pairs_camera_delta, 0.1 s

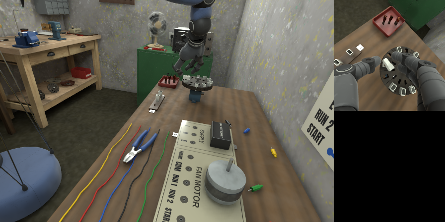R 94 -197 871, -9 42 90, 89 -38 26, 31, tips 0 -31 176, 15 14 176, -15 31 179. Base. Camera 407, 8 -87 -49

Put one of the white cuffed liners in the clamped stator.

position x=+0 y=-4 z=-1 rotation rx=-3.9 ry=+6.7 rz=+5.5 grip=+8 thumb thumb_x=+0 thumb_y=+0 thumb_z=+0 index index_x=+0 index_y=+15 index_z=+2 middle middle_x=+0 middle_y=+0 middle_z=-1 | base forward=+0 left=+0 turn_left=+0.0
